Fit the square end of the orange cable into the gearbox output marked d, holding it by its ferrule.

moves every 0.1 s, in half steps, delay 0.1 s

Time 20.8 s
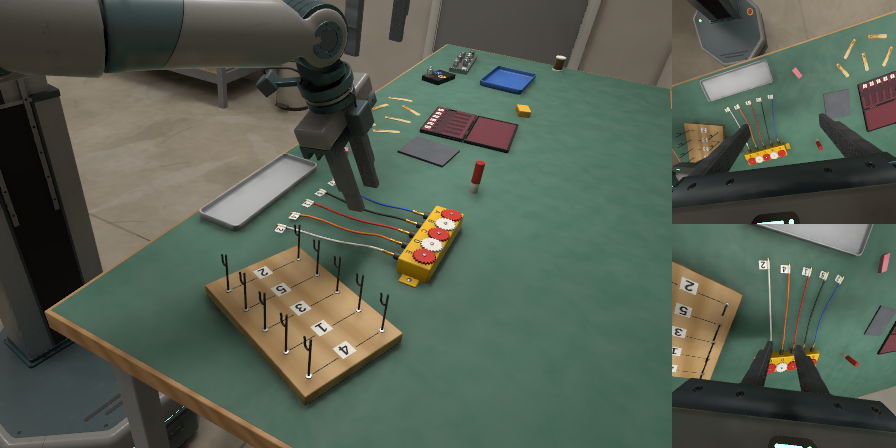C535 R520600413534592520545465582040e422529359 L523559470500600500560500580128e504507551

hold
hold
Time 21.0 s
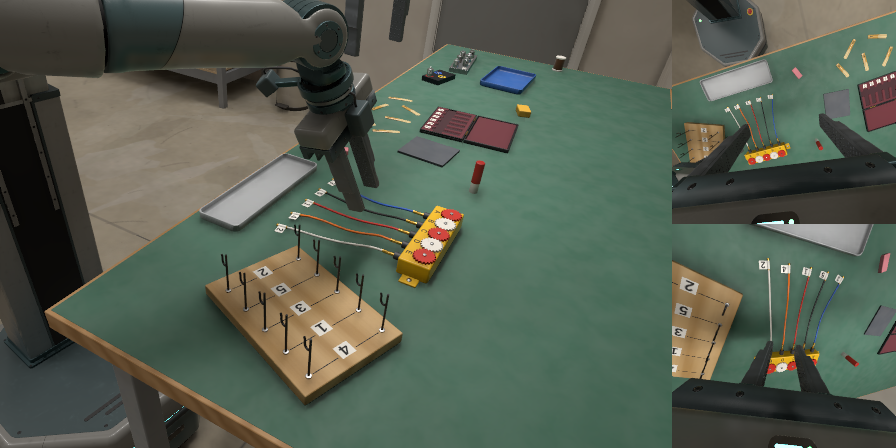C535 R520600413534592520545465582040e422529359 L523559470500600500560500580128e504507551

done
